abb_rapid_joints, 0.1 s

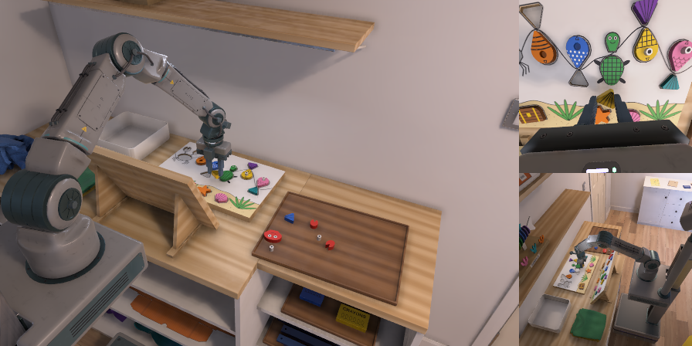R joints -14 57 -26 89 34 41 -32, 631 -33 76, 1 -1 -100, 8 -100 1, 31. Torso joints 612. Base. Camera -266 -629 861, 73 34 -59, 44 -90 2
MoveAbsJ [-14.1,57.2,-26.1,89.1,33.5,41.3,-31.5], vmax, fine, tool0;
g_MoveTo 31.1;
Set_torso [612.0];
Set_base [0.0,0.0,0.0];

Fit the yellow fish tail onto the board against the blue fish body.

MoveAbsJ [-15.8,58.6,-23.3,85.0,29.8,42.2,-37.0], vmax, fine, tool0;
g_MoveTo 1.2;
Set_base [0.1,0.0,0.0];
